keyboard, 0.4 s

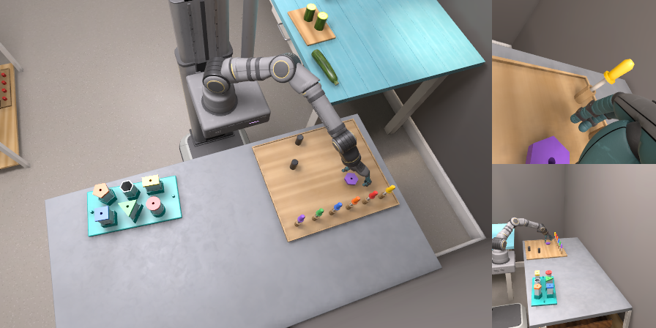R 463 1118 461, 0 100 0, 83 0 -56, 78, tips 13 -6 105, 20 84 105, 5 85 105. Base. Camera 1988, 4 91 41, 100 -4 0

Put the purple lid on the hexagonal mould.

> f8 x9 thumb 0 6 0 index 0 -7 0 middle 0 -6 0
